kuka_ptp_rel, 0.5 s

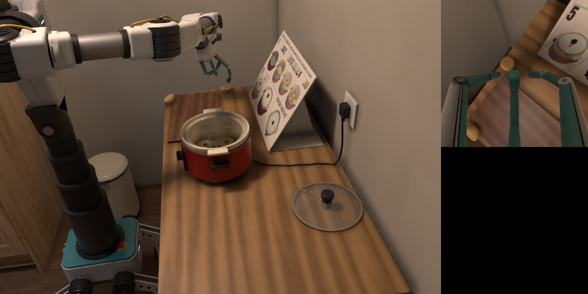R joints 85 -10 -101 57 -99 56 -22, 577 316 90, 26 31 -91, 10 -95 -29, 73, tips 0 -42 200, 36 21 200, 38 -22 122. Torso joints 397. Camera 456 -1147 807, 6 81 -58, 99 -13 -9

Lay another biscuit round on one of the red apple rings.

PTP_REL {A1 -2.29, A2 -2.71, A3 -1.98, A4 -3.11, A5 -3.23, A6 -5.38, A7 -9.93}
GRIP(73.6)
